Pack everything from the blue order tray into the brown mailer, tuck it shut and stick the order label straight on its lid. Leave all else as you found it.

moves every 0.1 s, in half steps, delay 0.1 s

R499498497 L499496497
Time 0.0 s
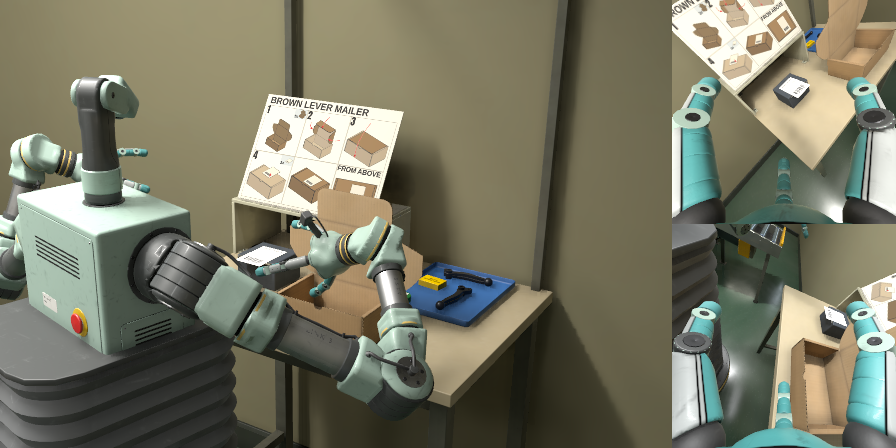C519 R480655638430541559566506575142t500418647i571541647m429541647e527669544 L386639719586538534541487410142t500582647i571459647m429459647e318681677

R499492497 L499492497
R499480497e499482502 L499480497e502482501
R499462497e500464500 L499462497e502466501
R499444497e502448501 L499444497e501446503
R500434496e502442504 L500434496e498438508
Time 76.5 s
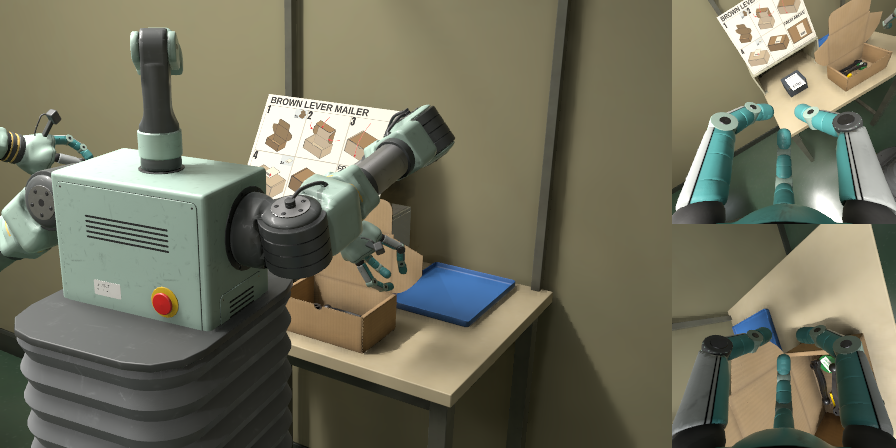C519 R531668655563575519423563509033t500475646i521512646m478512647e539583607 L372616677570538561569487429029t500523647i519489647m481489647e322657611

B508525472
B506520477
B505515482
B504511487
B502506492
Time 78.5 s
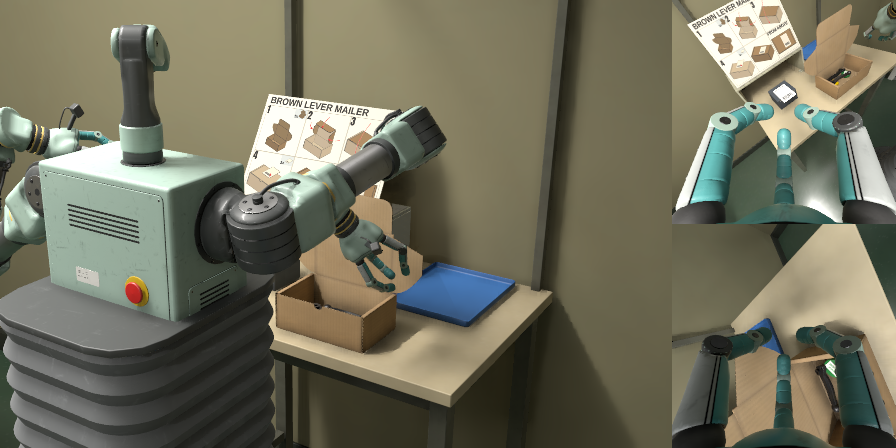C519 R532668654565575512424563517033t500475646i521512646m478512647e535583605 L382618691581539543554478419029t500523647i519489647m481489647e322658636

L550512494479522488500
L555512493477524487500
L558512492475526488500
L562512489472528488500
L565512487470528487500
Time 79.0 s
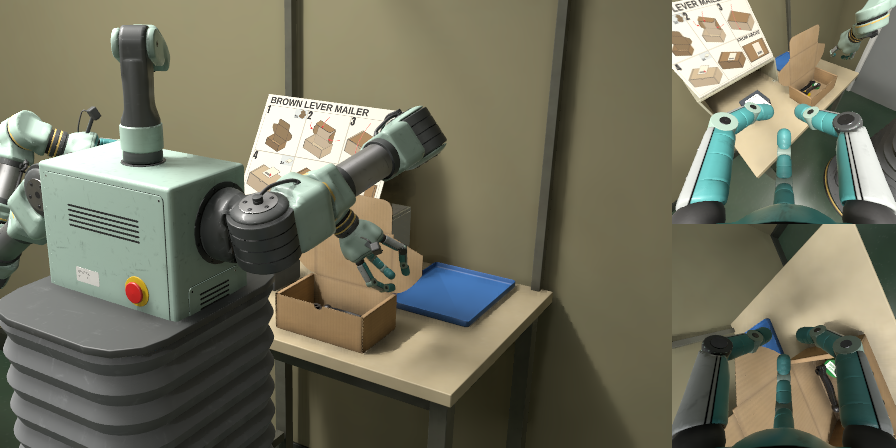C519 R533668653565575512424563517033t500475646i521512646m478512647e535583605 L394621690591537521536459416029t500523647i519489647m481489647e326659641

L569512484468530488500
L572512484465532489500e535500536
L573510482462534490500e534496538
L574508480461534491500e535494539
L573508478460534493500e538494538
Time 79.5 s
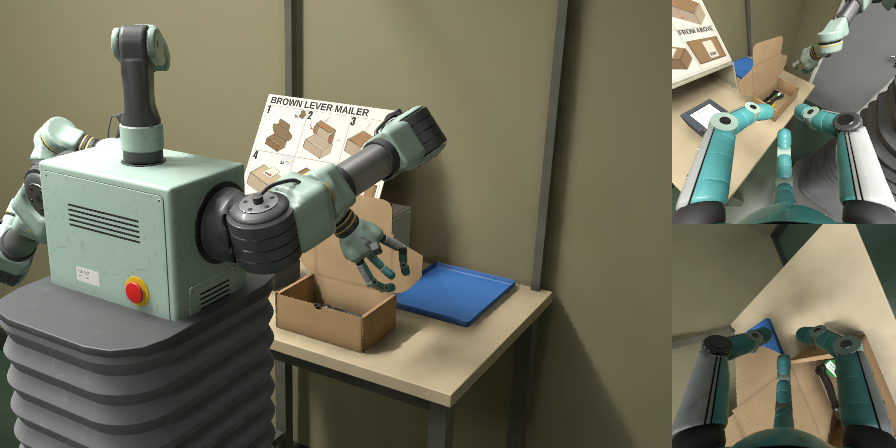C519 R533668654565575512424563517033t500475646i521512646m478512647e535583605 L409624686595530489512436425029t500523647i519489647m481489647e333659649

L573506478459534495500e540494539
L573506478456532496500e541492540
L573506478455532497500e541490540
L573508478455532502500e543486541
L571508477454532504500e543482541
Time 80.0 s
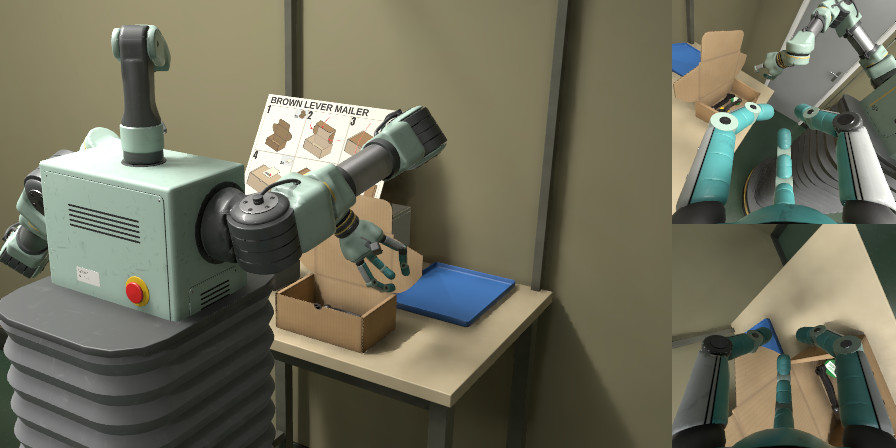C519 R533668654565575512424563517033t500475646i521512646m478512647e535583605 L425626681589518457493414449029t500523647i519489647m481489647e341657657

L570508478454530508500e546480540
L567510481455528511500e544478539
L565510484455524513500e544476539
L564514486455522518500e542474538
L562516489456520521500e543472537
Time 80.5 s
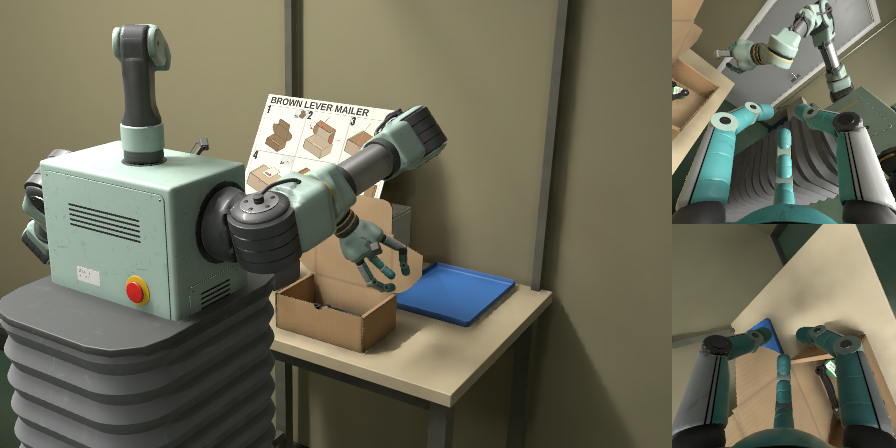C519 R533668654565575512424563517033t500475646i521512646m478512647e535583606 L440629677576504435492402484029t500523647i519489647m481489647e351653666

L560518493457518522500e543470537
L556520495458514524500e543470534
L553524500462512526500e541468533
L548526505462508529500e539464532
L545530510466506531500e539462529
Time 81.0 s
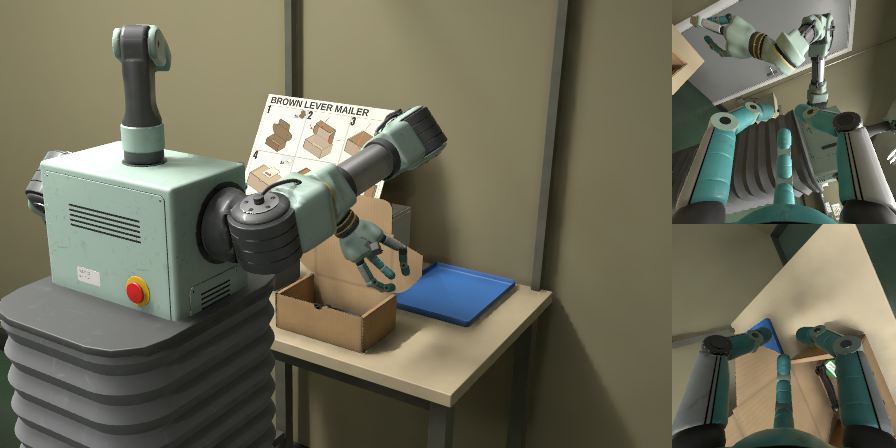C519 R533668654565575512424563517033t500475646i521512646m478512647e535583605 L452633676567494426510402517029t500523647i519489647m481489647e359647673

L541532512468502532500e535462527
L537534517472500532500e533462526
L532534521475496532500e532462525
L526534527478494531500e531462522
L521532531479492532500e530464520
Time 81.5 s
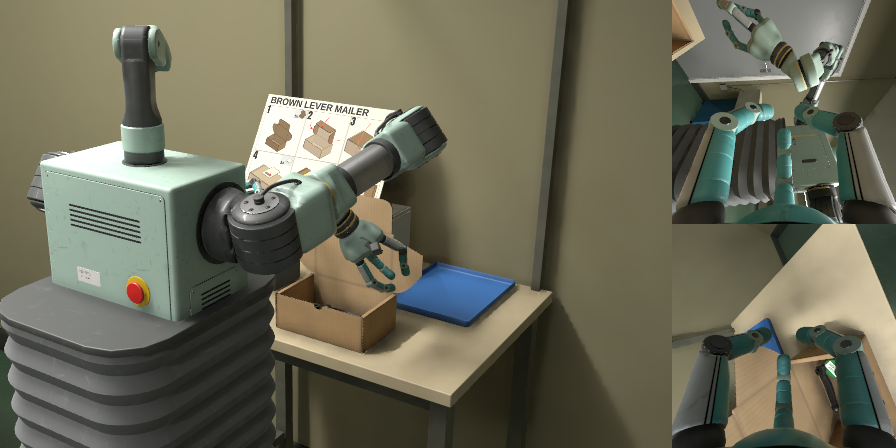C519 R533668653565575512424563517033t500475646i521512646m478512647e535583606 L460640680567492426531412537029t500523647i519489647m481489647e366638679

L517534535482490531500e528462519
L511532537483488529500e525466517
L508530539486488529500e527462518
L504526541488486528500e523464516
L500522544492486526500e523466513
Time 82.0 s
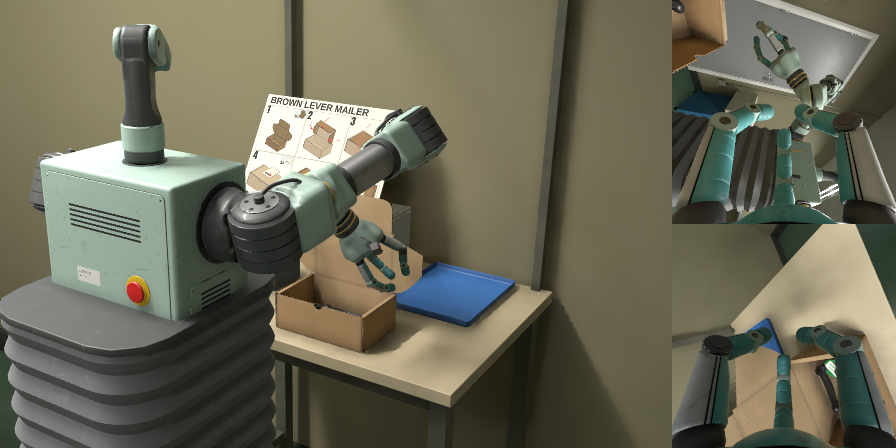C519 R533668654565575512424563517033t500475646i521512646m478512647e535583606 L464649688573498432546428552029t500523647i519489647m481489647e370630682

L496520544493486524500e520470509
L492518542494486522500e518472508
L490514541495486520500e517474507
L490510541497486517500e514476504
L490508538500486516500e515478506
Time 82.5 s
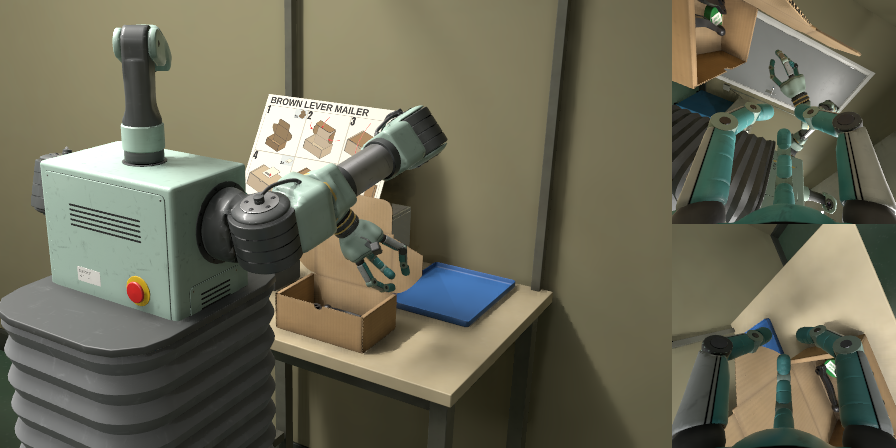C519 R533668654565575512424563517033t500475646i521512646m478512647e535583605 L463654700580509441552441562029t500523647i519489647m481489647e372623685

L490506533499488513500e516482505
L490504529499488513500e513484505
L490502525498490511500e512486503
L491500520499492509500
L492498514501494505500
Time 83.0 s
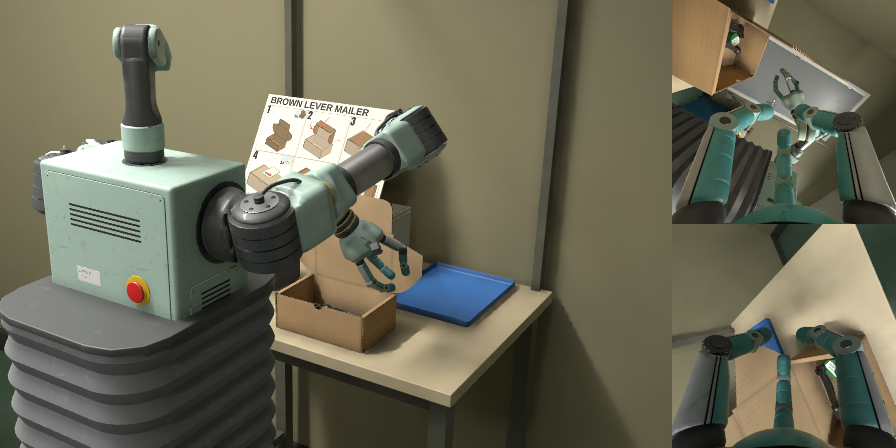C519 R533668654565575512424563517033t500475646i521512646m478512647e535583606 L460656708584516448552447567029t500523647i519489647m481489647e373618686

L495498509501496505500
hold
L498496499
hold
L500496496
hold
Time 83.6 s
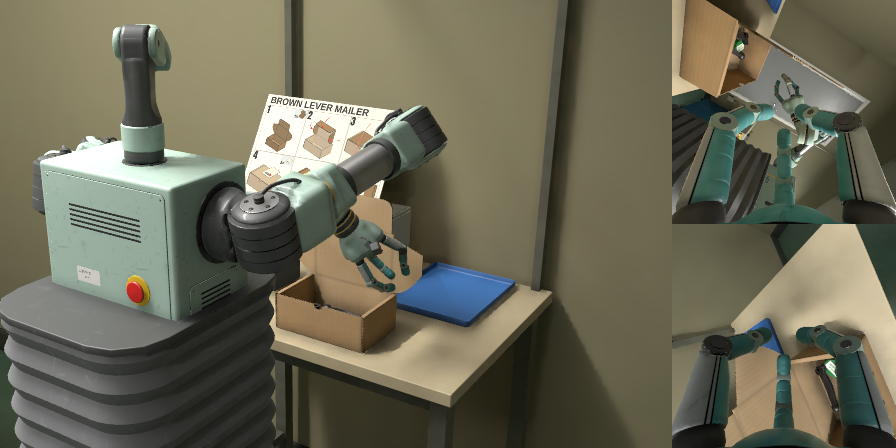C519 R533668654565575512424563517033t500475646i521512646m478512647e535583606 L460657711585519450552448568029t500523647i519489647m481489647e373616686

hold
hold
hold
L501496494
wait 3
R510486490501490503500m501500500 L502496497503498499500
R525474480500480507500t500503499i496498499m505498498 L503498499504498500500
R547450455502468508500t500502500i498499500m502499500 L504498500508498502500
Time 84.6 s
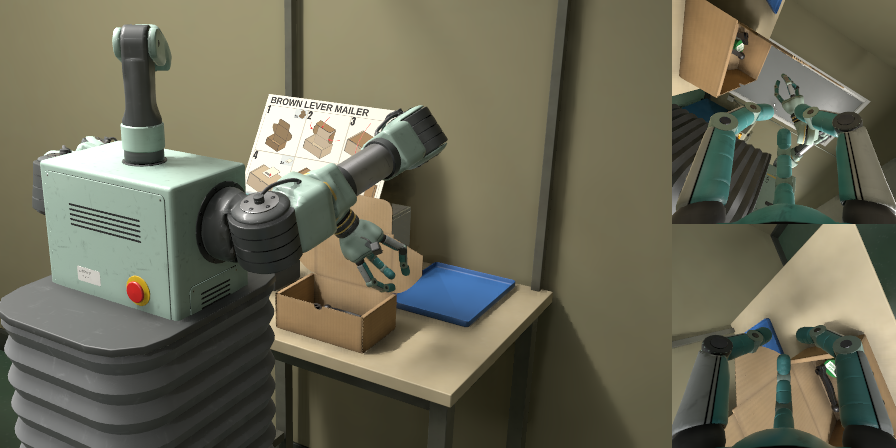C519 R533668653565575513424563516033t500475646i521512646m478512647e535582605 L460657711585519450552448568029t500523647i519489647m481489647e373616686

R560432433502460508500t500503500i496498499m504498499 L505498499510496503500
R566418413506456506500t500500501i500500501m499500501 L506496497511496504500
R565414408506454506500t500503499i496498499m504498499 L505496499512496503500
R559418409509454505500t500499501i501501501m499501501 L504496500512496503500
R554426418509454505500e563512294 L504500500512496503500
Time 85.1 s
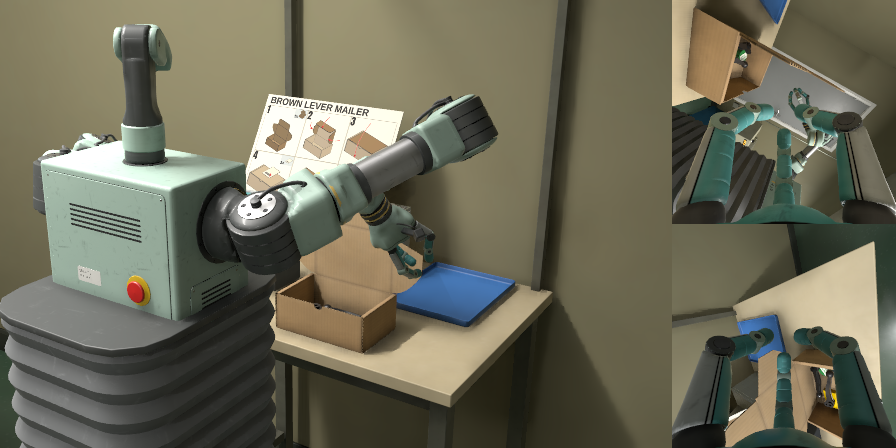C519 R545654640554578533419558494027t500478646i518511646m482511646e553572576 L461657712586524454551445566029t500523647i519489647m481489647e371615686

R547438430509454505500t500499501i502501501e552548302 L504500500510496503500
R540450442509454505500e536564318 L504500500510496503500
R535462456508454507500m499500500e520568345 L503498502511496504500
R528474463507454508500e508568371 L502498501511496504500
R520482473507458508500e501560399 L502498501511496504500
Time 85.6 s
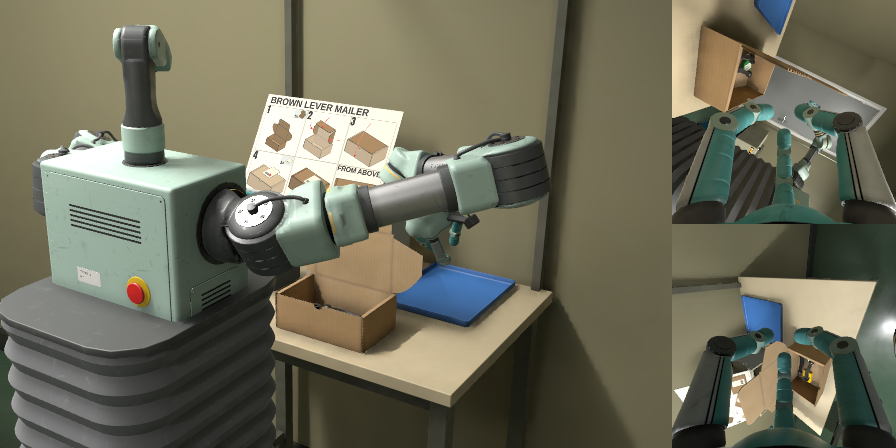C519 R554642627537577552422556471028t500478647i519511647m481511647e564580533 L462658712586529458550441563029t500523647i519489647m481489647e370613686

R517486478505460507500 L502500501510496503500
R514490480504462509500 L502498501510498503500
R514490480502464508500 L502498501511498504500
R512490479502468508500 L502498501511498504500
R512490479500470507500 L502498501512496503500
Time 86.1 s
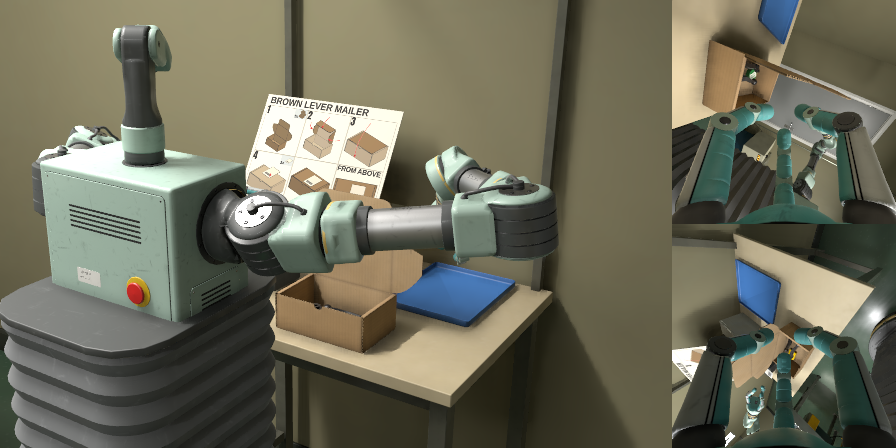C519 R558639621511577563432552448028t500478647i519511647m481511647e563590514 L463658713586535463551437559029t500523647i519489647m481489647e368611686

R513490477500472507500 L501498503512496503500e503484502
R513492477500472507500 L502496504511496504500
R514492480502470508500 L502496504511498504500
R513494485502468508500 L502496504510498503500
R514496492503468506500 L501496505510498503500
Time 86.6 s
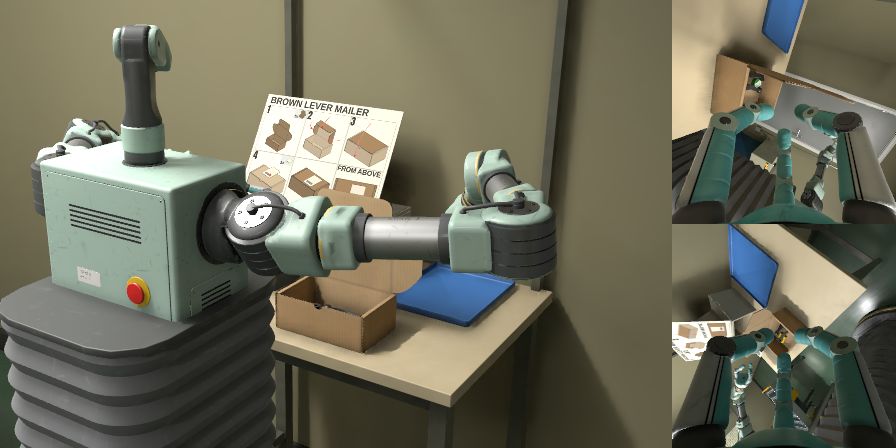C519 R561637617492576564442549435028t500478647i519511647m481511647e561594509 L464658714586541469551433554029t500523647i519489647m481489647e367607686

R513500498504466505500 L501496510511498504500
R510506510506466506500 L502496513511498504500
R507512525509464505500 L503496515512500503500
R501522551514464504500 L504498516512500503500
R495534576517464503500 L504502516511500504500
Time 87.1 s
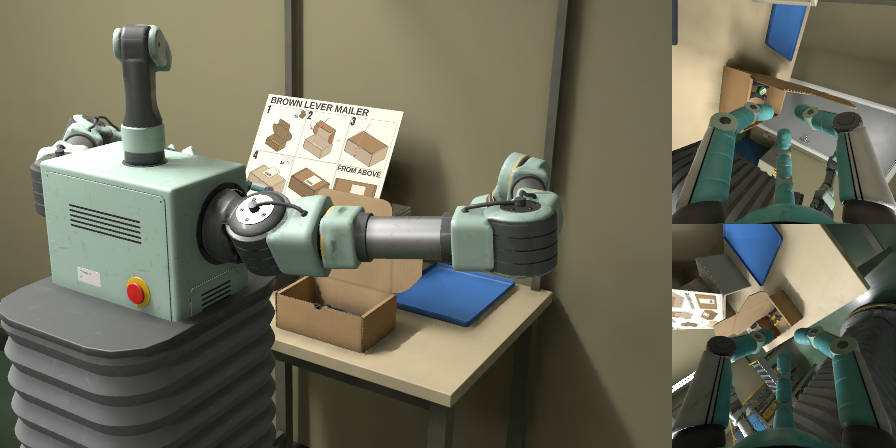C519 R563638617474574562456548424028t500478647i519511647m481511647e563594512 L464658717585545473553431550029t500523647i519489647m481489647e368605686

R490544601519468499500e521500616 L498502515511500504500
R487552615520470498500 L489502515511500504500
R481554621523474497500 L483500513511502502500
R477556620523478497500 L481498512511502502500
R472556620524480498500 L493502505510504503500
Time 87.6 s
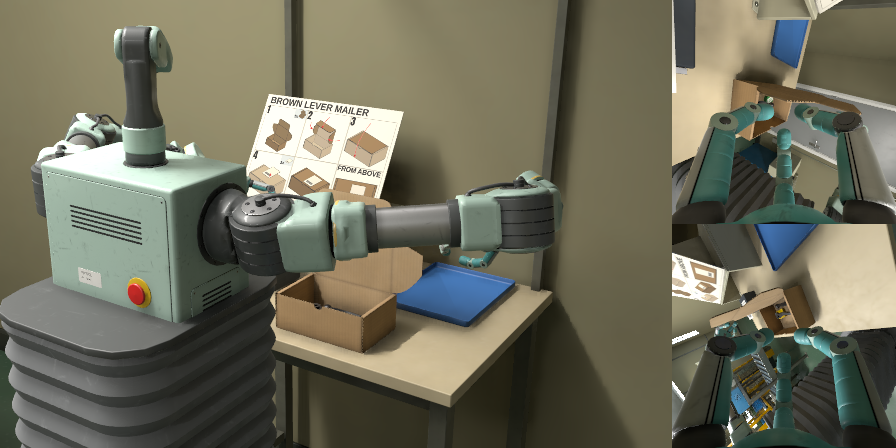C519 R561648640456565562477559423028t500478647i519511647m481511647e567596536 L464659721584550477555428543029t500523647i519489647m481489647e369604686

R471556615524480498500 L505508499510502503500
R469550598523482497500 L516512496
R470542575520484498500 L517512494504500500500
R478526545
R487510518507496500500
